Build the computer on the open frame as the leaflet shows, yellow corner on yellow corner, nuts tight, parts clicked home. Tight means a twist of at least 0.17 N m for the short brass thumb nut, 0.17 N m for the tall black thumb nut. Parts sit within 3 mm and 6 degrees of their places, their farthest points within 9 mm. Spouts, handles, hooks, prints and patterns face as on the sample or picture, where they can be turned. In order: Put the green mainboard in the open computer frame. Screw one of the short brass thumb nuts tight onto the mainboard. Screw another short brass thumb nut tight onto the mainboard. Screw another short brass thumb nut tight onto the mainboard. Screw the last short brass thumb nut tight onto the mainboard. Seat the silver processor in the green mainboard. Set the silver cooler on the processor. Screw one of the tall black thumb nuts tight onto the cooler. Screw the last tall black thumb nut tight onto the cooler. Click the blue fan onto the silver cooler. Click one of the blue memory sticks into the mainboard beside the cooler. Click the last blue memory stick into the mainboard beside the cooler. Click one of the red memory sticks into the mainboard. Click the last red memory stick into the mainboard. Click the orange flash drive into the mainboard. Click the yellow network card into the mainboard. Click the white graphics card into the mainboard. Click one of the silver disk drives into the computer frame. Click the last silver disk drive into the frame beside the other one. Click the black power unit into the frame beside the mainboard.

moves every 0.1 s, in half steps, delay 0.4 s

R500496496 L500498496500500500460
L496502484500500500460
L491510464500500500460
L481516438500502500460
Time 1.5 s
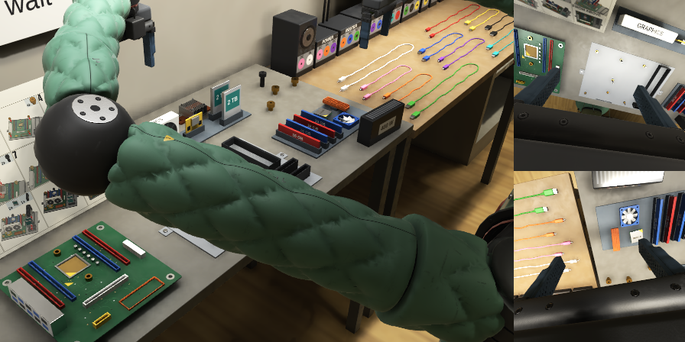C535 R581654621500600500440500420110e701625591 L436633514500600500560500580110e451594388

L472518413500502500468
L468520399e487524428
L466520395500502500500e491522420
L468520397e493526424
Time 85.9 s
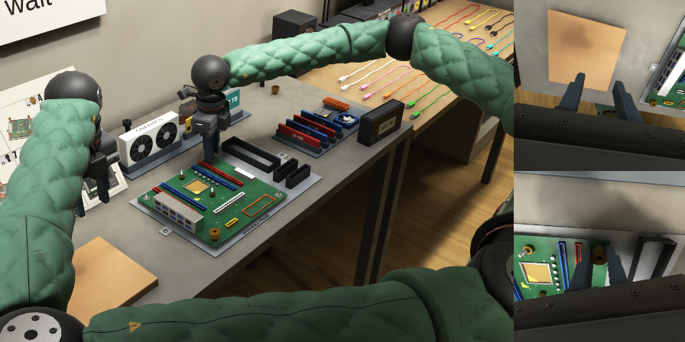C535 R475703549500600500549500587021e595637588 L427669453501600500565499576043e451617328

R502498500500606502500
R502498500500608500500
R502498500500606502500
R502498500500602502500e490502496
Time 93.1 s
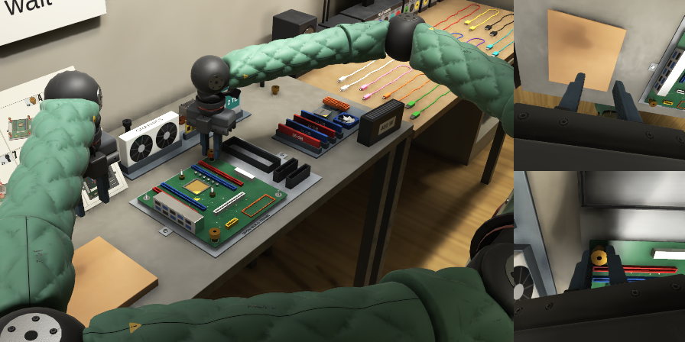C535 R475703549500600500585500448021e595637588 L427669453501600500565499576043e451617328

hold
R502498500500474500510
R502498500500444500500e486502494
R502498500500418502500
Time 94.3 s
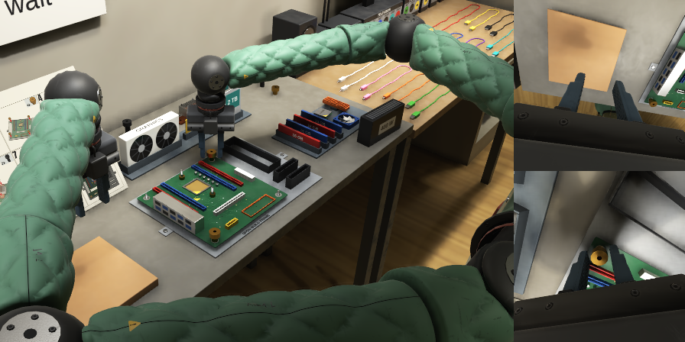C535 R475703549500600500599500513031e595638588 L427669453501600500565500576043e451616328

R502498500500394500500
R502498500500394500500e486502494
R504496500502392500500
R502496500500394502500
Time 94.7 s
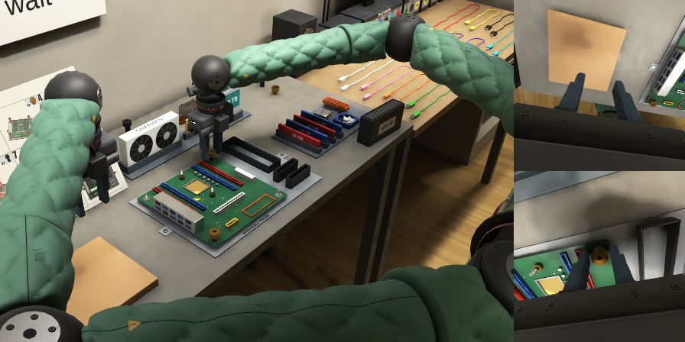C535 R475703549500600500557500582031e595638588 L427669453501600500565500576043e451616328

R502498500500394500500
R504498500500392500500
R504496500500394500500e488502496
R502496500500394500500
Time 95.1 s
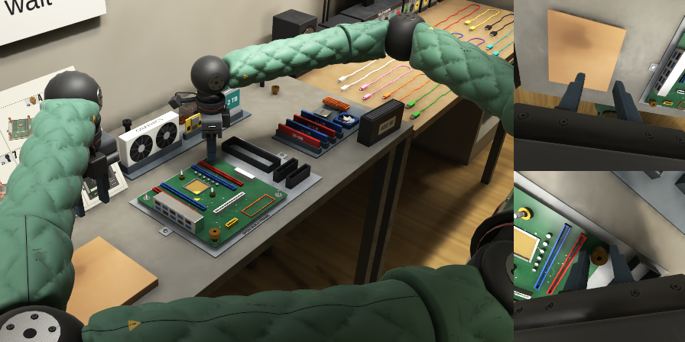C535 R475703549500600500480500598031e595637588 L427669453501600500565499576043e451616328

R502496500500396500500
R502496500500410500500
R504498500500434500469
R504498500500488500500
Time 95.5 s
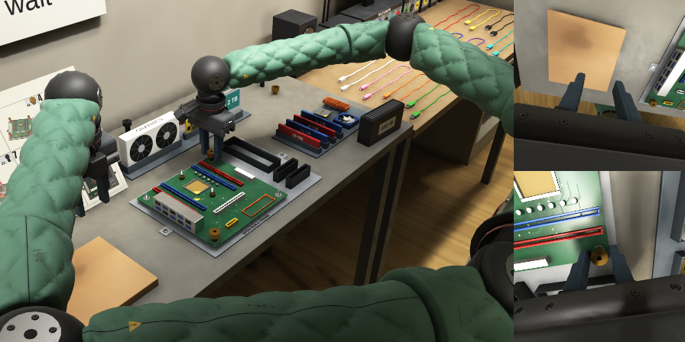C535 R475703549500600500415500553031e595637588 L427669453501600500565500576043e451616328

R502498500500540500500
R502498500500578500500e486502494
R502498500500598502500
R502498500500602502500
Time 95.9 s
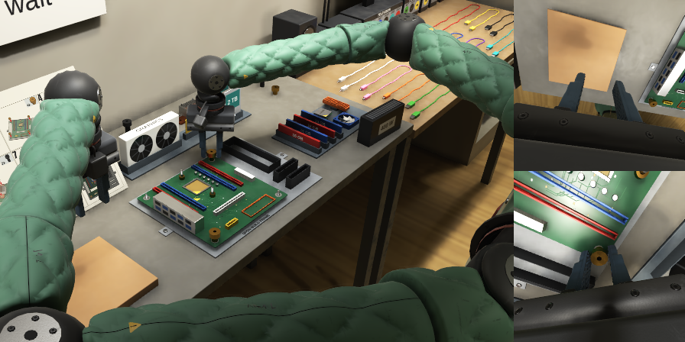C535 R475703549500600500400500499022e595637588 L427669453500600500565499576043e451617328

R502498500500606500500
R502498500500604500500
R502498500500604502500e490504496
R502498500500604502500
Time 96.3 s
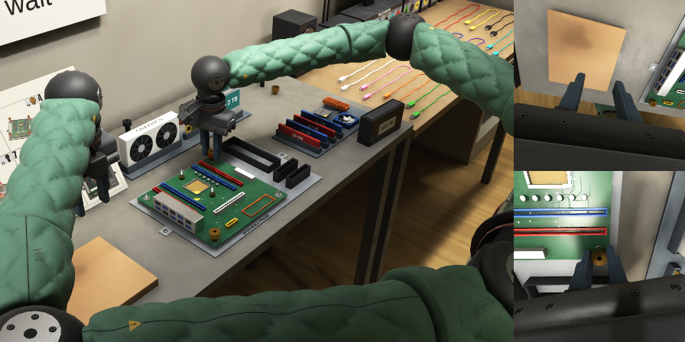C535 R475703549500600500417500556021e595637588 L427669453501600500565500576043e451616328

R502498500500606500500
R502498500500604502500
R502498500500602502500
R502498500500590500500
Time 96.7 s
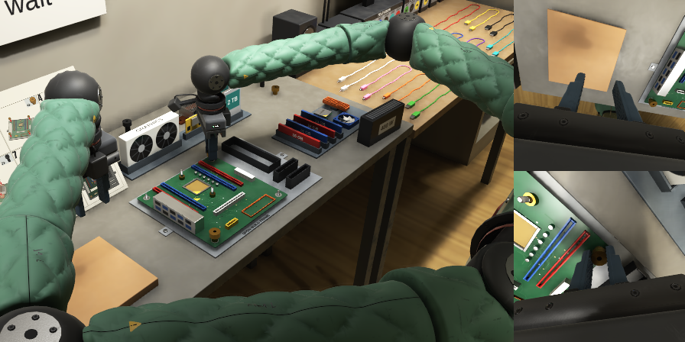C535 R474703549500600500483500598021e595637588 L427669453501600500565499576043e451617328

R502498500500576500500e486506494
R502498500500564502500
R502498500500554502500
R502498500500552500500
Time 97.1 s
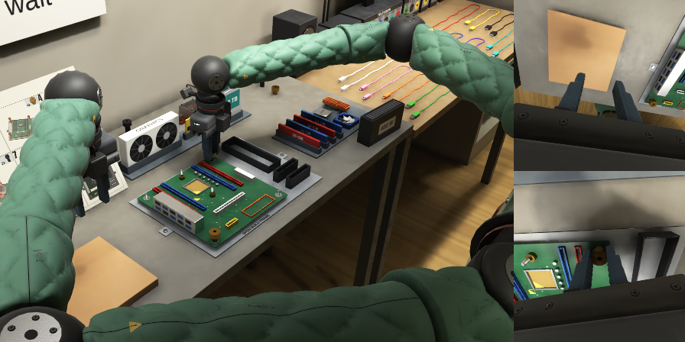C535 R474703549500600500557500582021e595638588 L427669453501600500565500576043e451617328

R502498500500550502500
R502498498500550502500e490502496
R502498500500550500500
R502498498500550502500
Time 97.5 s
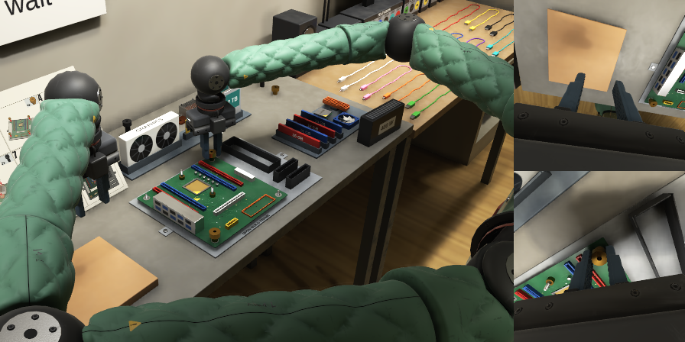C535 R475703549500600500588500547021e595638588 L427669453501600500565500576043e451616328

R502498498500550502500
R502498500500550502500
R502498500500550502500
R502498500500550502500
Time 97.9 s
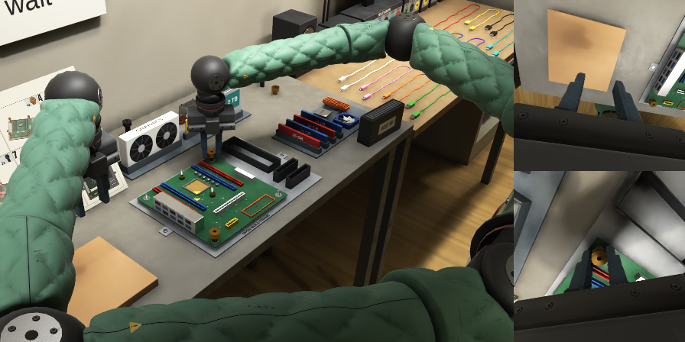C535 R475703549500600500599500515021e595637588 L427669453501600500565499576043e451617328

R502498498500550502500
R502498498500550502500
R502498498500550502500
R504498500500480500500
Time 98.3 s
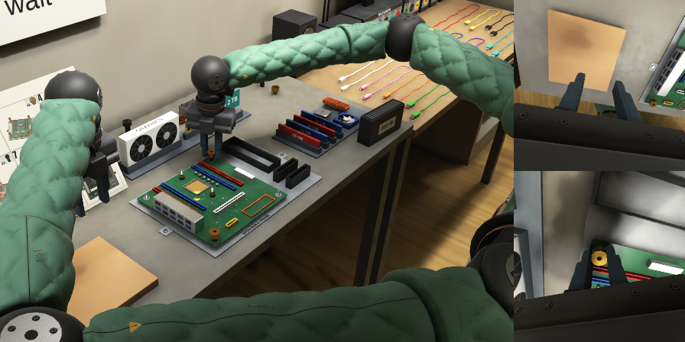C535 R475703549500600500596500473021e595637588 L427669453500600500565499576043e451617328

R504498500500460500500
hold
hold
hold
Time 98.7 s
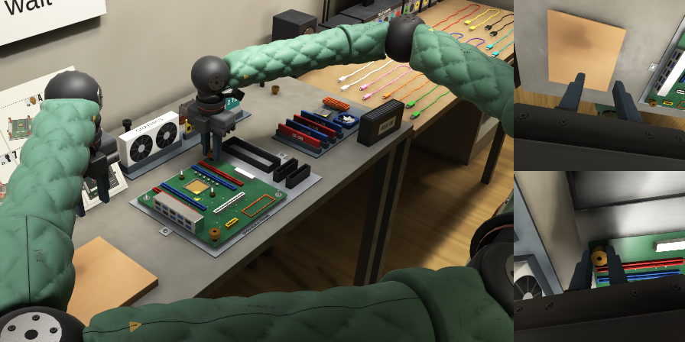C535 R475703549500600500584500445021e595638588 L427669453501600500565500576043e451617328

R502498500500510500500
R502498500500520500500
R502498500500516500500
hold
hold
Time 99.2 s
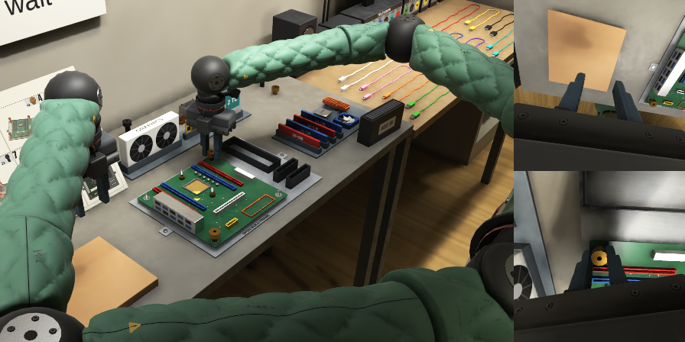C535 R475703549500600500591500458021e595638588 L427669453501600500565499576043e451617328

R504498500500502500513
hold
hold
hold
R502496500
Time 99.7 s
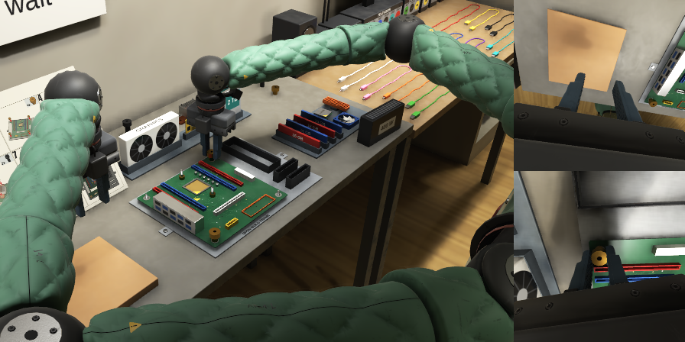C535 R475703549500600500587500451021e595638588 L427669453501600500565499576043e451617328

hold
hold
hold
hold
hold
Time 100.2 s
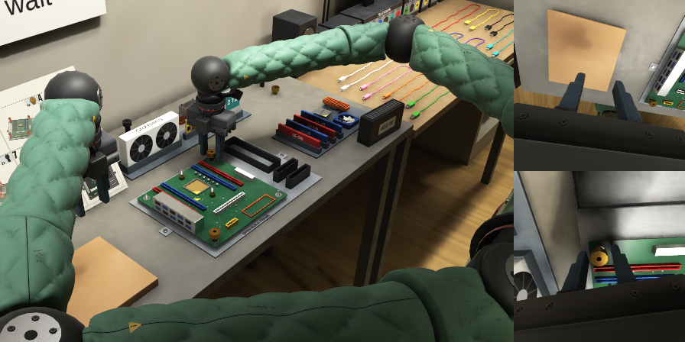C535 R475703549500600500587500450034e595638588 L427669453501600500565500576043e451617328

R506496502
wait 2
R502498500
hold
R502494500
R502470500
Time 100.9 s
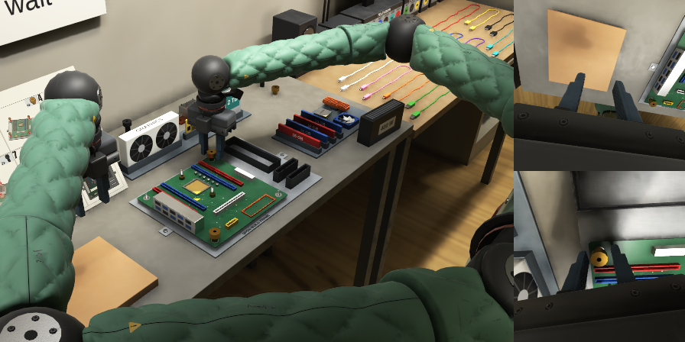C535 R475703550500600500587500450034e596638589 L427669453500600500565500576043e451617328

R504442502
R512418514500490502500
R518408528500476500500e508464502
R525408548500460500500e520464506
R529418563500450500500e526472508
R531428575500442500500e528478508
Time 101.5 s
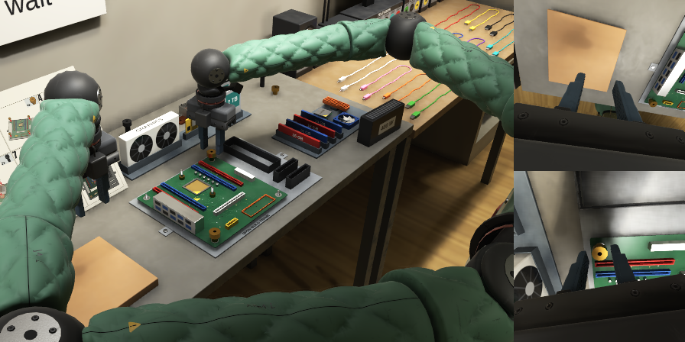C535 R475697550500600500587500450034e596635589 L427669453501600500565499576043e451617328

R529436577500438500510
R527444578500434500500
R523450578500434500500
R521458576500436500500
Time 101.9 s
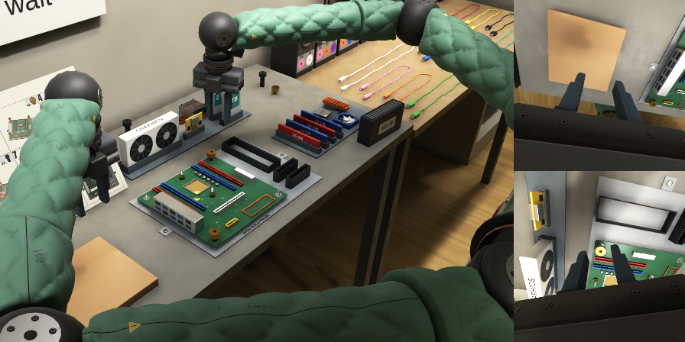C535 R479679560500600500597500476034e603627591 L427669453501600500565499576043e451616328

R519464578500434500500
R515470578500436500500
R513472580502434500500
R509478578502434500500
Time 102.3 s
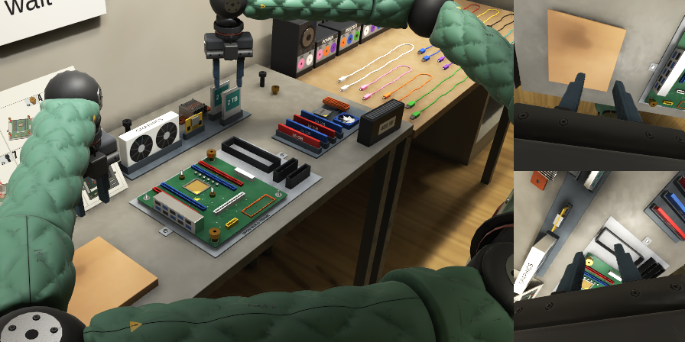C535 R484666577500600500597500524044e610623593 L427669453500600500565500576043e451617328

R507484576500436500500
R503490576500436500500
R497496580500434502500
R489506578502434502500
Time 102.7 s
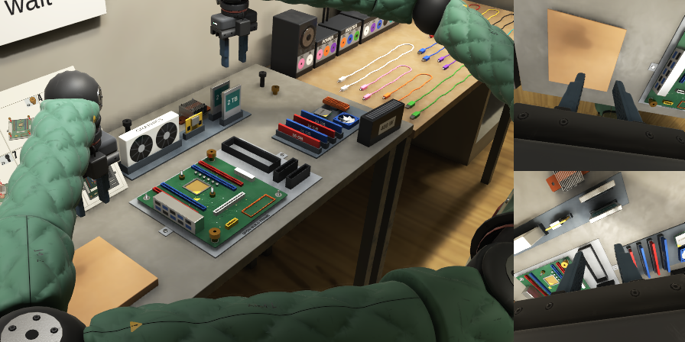C535 R487660594500600500574500568044e613622594 L427669453500600500565500576043e451617328

R483520576502436500500
R475546570502442500500
R467568561500450502500
R467586543500464502500
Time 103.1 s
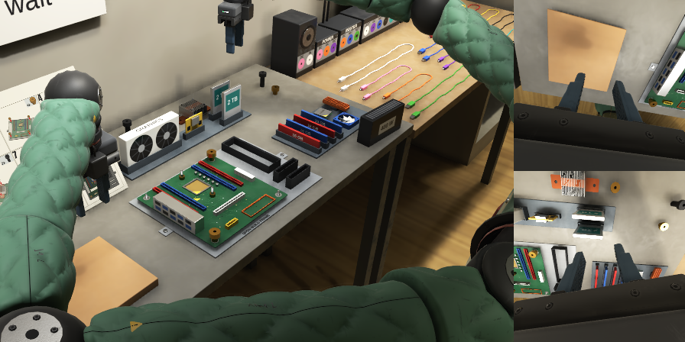C535 R487658612500600499533501594044e611622594 L427669453500600500565500576043e451617328

R472596524502478500500e438546477
R480598510502490500500e452546479
R488596502502496502500
R496580502
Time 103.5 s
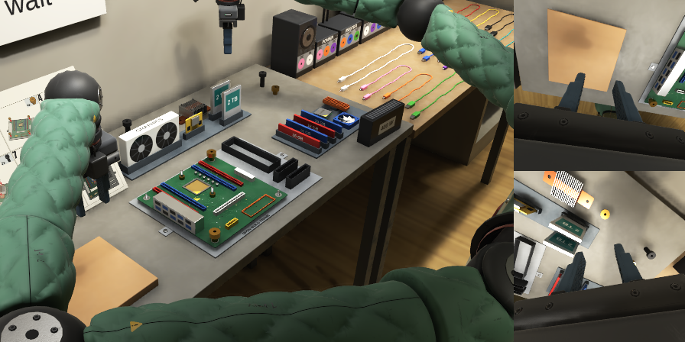C535 R482665626500600499494501600044e602626591 L427669453500600500565500576043e451617328

R500560500
R502530498500500500500
hold
hold
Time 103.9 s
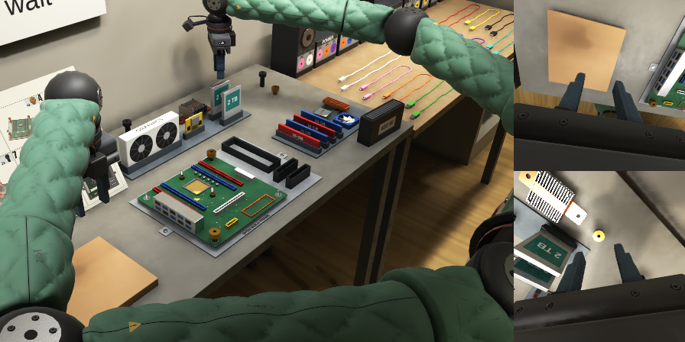C535 R475689631500600500479500598044e596635589 L427669453501600500565500576043e451617328

hold
R504516498
R506534498
R506538498
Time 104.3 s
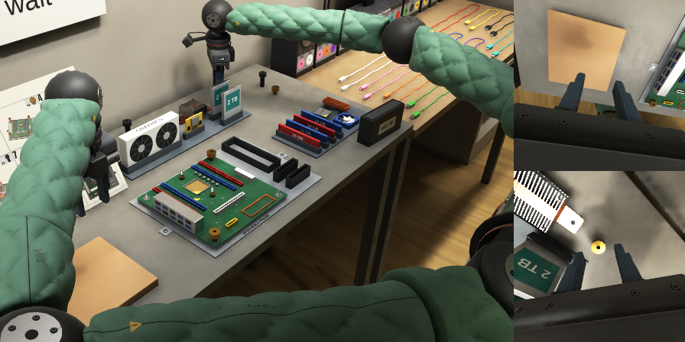C535 R475698631500600500479500598044e596639589 L427669453500600500565500576043e451617328

R504530500
R504516500
hold
R502496498
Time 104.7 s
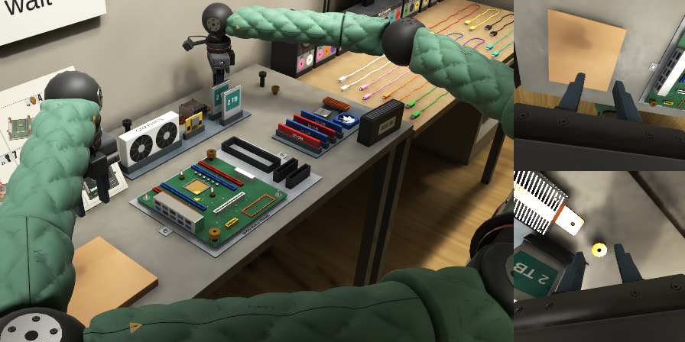C535 R475702630500600500479500598044e596641589 L427669453500600500565499576043e451617328

R502496498500500500460
R502498500500500500460
R502498500500500500460
hold
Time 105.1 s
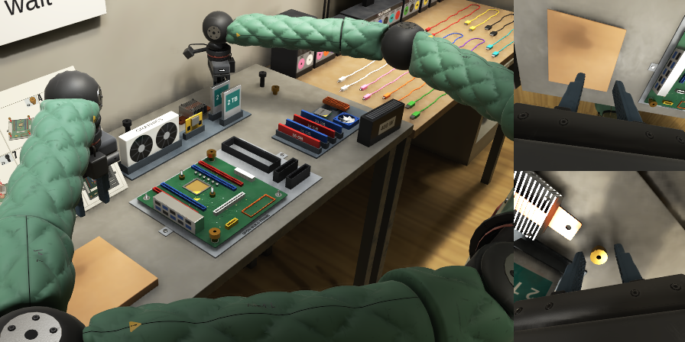C535 R475706630500600500479500598044e596643589 L427669453501600500565500576043e451617328

hold
hold
R502470498500498502500
R498440494500494502500
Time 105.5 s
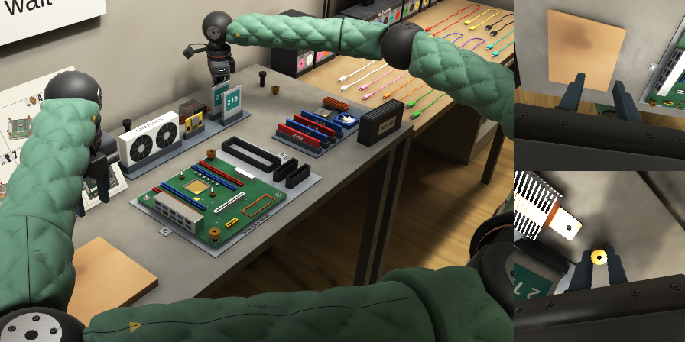C535 R475706630500600500479500598021e596643589 L427669453501600500565500576043e451617328

R482420476500480500500
R467416453500466498500
R453416437500454500500
R451428427500446500500
R451438419500440500500
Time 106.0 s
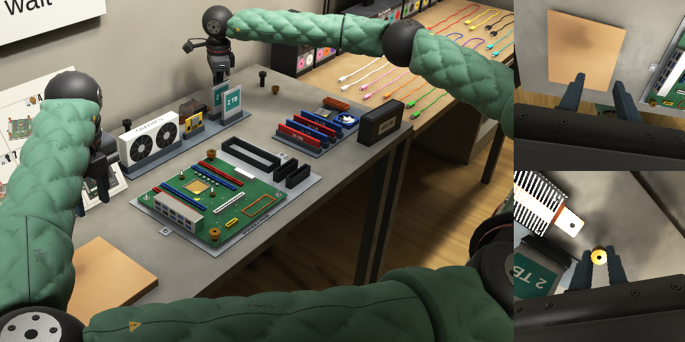C535 R475702630499600500478500597021e596640589 L427669453501600500565500576043e451617328

R453446417500438500500
R456452413500434500500
R458458407500432500500
R460466403498432500500
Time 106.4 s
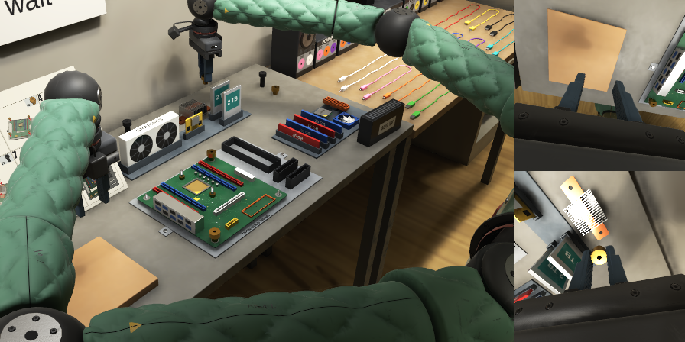C535 R465683617500600500446500584021e589632585 L427669453501600500565499576043e451617328

R466472405498432500500
R470478405500432502500
R472482405500434502500
R474488400500432500500
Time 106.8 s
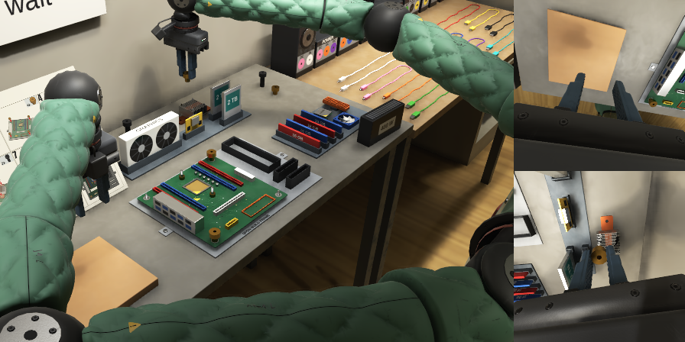C535 R455674598500600500413500549021e581628581 L427669453501600500565500576043e451617328

R478496400500432500500
R482502402498432500500
R486506404498434500500
R488512398500432500500
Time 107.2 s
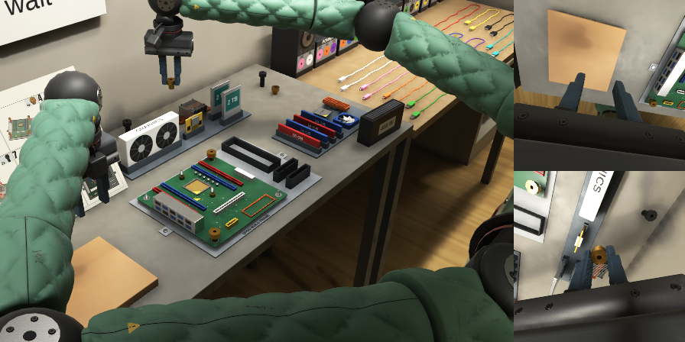C535 R447669577499600500400499499021e575626576 L427669453501600500565500576043e451617328

R490518400500434500500e459512467
R492526396500432500500
R496532398500434500500
R500542398500434500500
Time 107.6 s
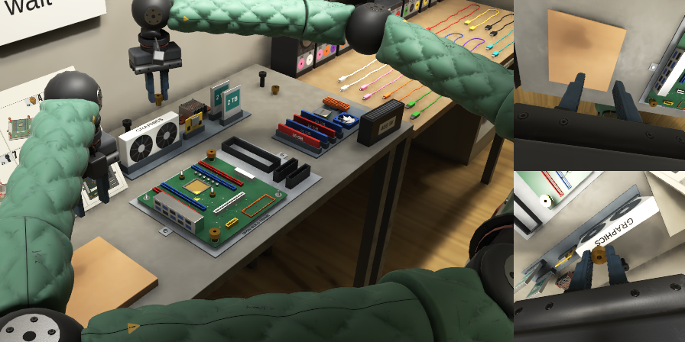C535 R442670554500600500414500449021e569626572 L427669453501600500565499576043e451617328

R502550404498438500500
R505560416498446500500
R505566424500452500500
R505562448500468500500
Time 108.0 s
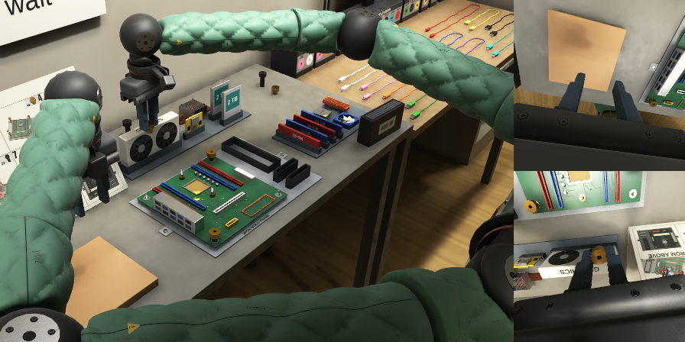C535 R440676532500600501450500413021e563628567 L427669453501600500565499576043e451617328

R506550472500484500500
R506528490500492502500
hold
hold
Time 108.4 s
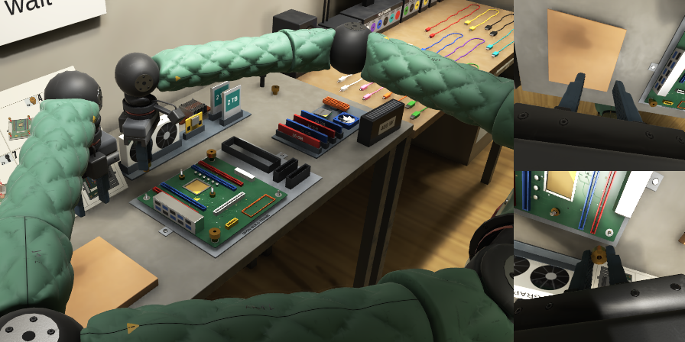C535 R440689512500600500491500400021e558636563 L427669453501600500565500576043e451617328

hold
R502498500
R500502500
R500506500498502500500
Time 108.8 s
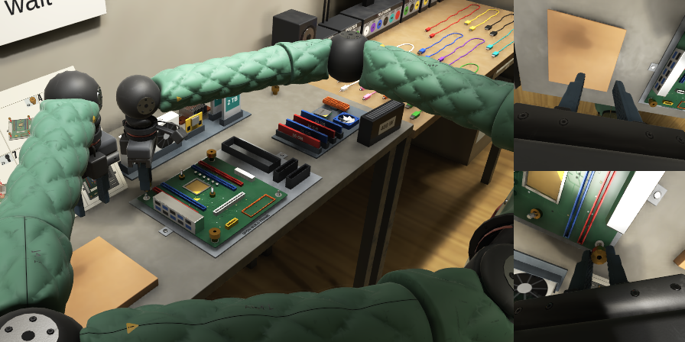C535 R441697509499600500500500400021e557639562 L427669453501600500565500576043e451617328

R502508500
R502508500
R502508500
R502508500
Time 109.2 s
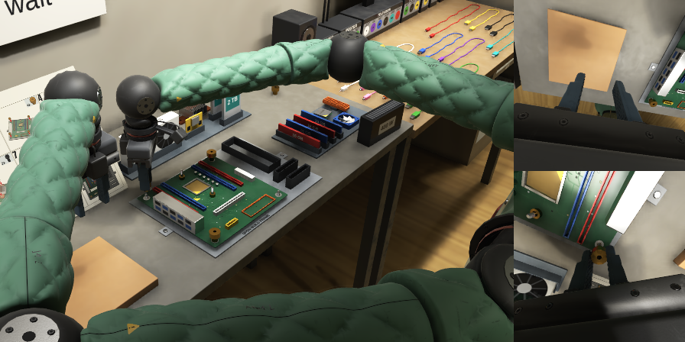C535 R441697509500600500500500400021e557640562 L427669453501600500565499576043e451617328

R502508500
R502508500
R504508500500500498500
R504502500
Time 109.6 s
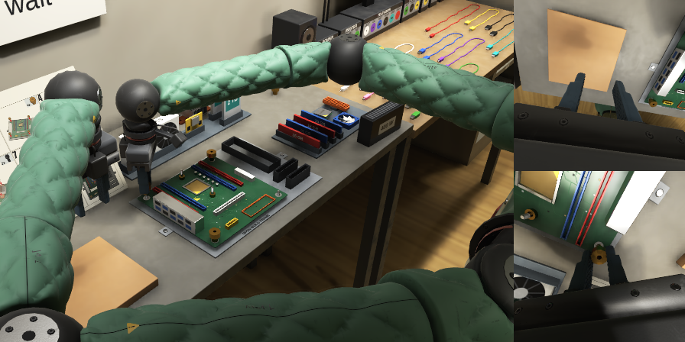C535 R440700509500600500499500400021e557641562 L427669453501600500565500576043e451617328

hold
hold
R504496498500528500500
R504496498500560500500
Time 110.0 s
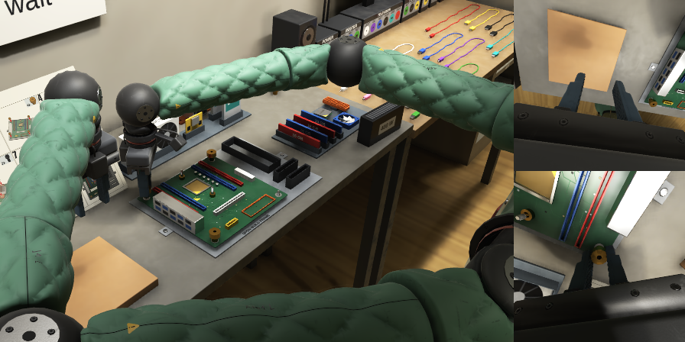C535 R440702509500600500499500400021e556642561 L427669453501600500565500576043e451617328

R504496498500582500500
R504496498500598500500
R504496498500606500500
R504496498500604500500
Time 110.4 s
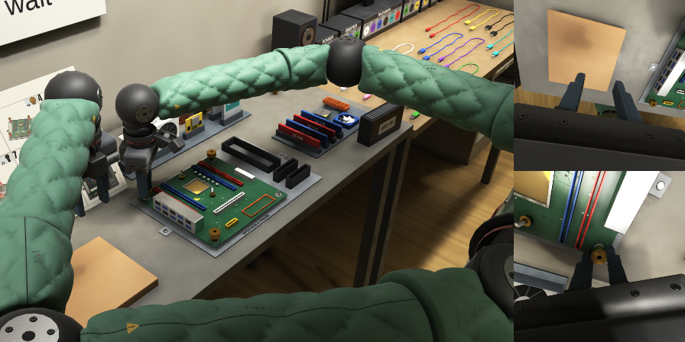C535 R440702509500600500484500401021e556642561 L427669453501600500565500576043e451617328

R504496498500606500500
R504498498500606500500
R504498498500608500500
R504498498500606500500
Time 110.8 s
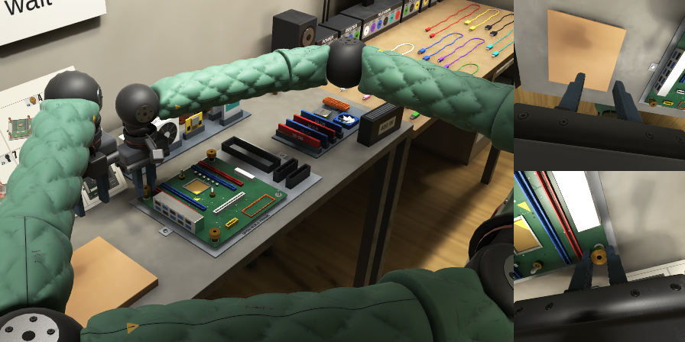C535 R440702509500600500429500429021e556643561 L427669453501600500565500576043e451617328

R504498498500606500500
R504498498500606500500
R504498498500606500500
R504498498500608500500
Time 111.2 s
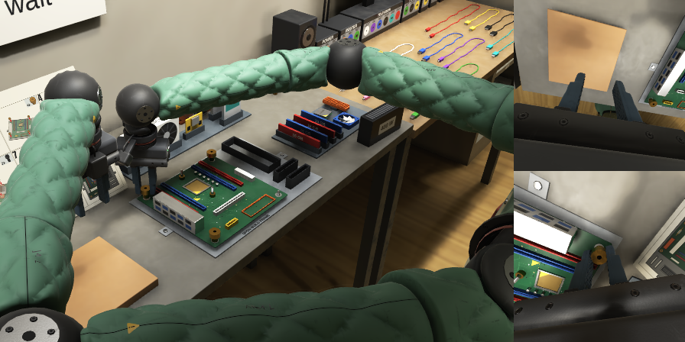C535 R440702509500600500401500512021e556644561 L427669453500600500565500576043e451617328

R504498498498608500500
R504498498498604500500
R504498498500606500500
R504498498500608500500
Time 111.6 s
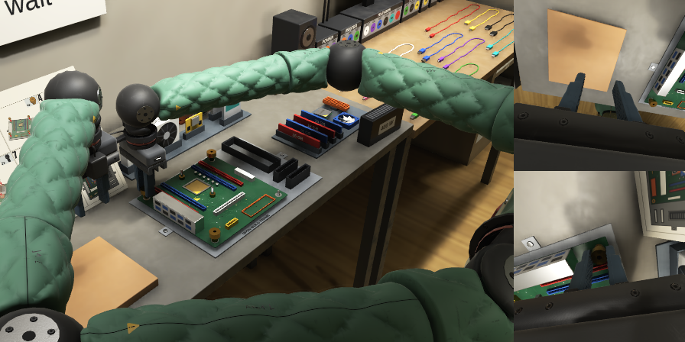C535 R440702509500600500440500580021e556645561 L427669453501600500565499576043e451617328

R504498498498608500500
R504498498498610500500
R504498498500610500500e488508488
R504498498500614500500
